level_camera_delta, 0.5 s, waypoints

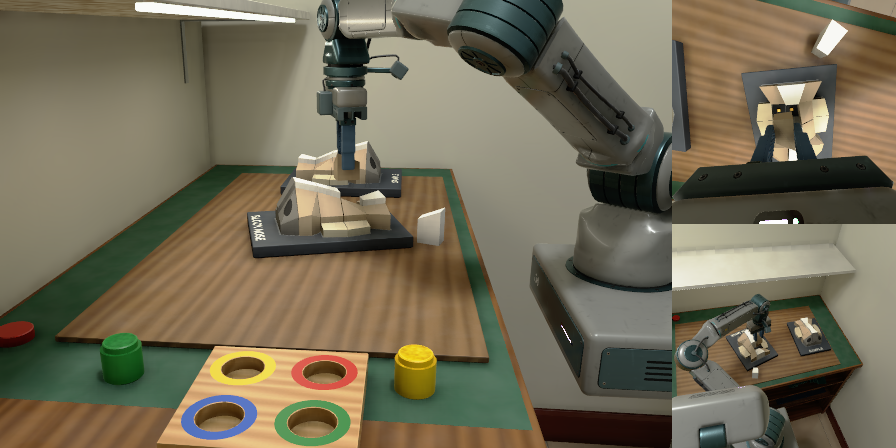R 15 203 1003, 1 100 0, 18 0 -98, 26. Base. Camera 334, 0 30 95, 100 0 0

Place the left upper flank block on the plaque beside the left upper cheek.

R502504513500508500475 B500500500
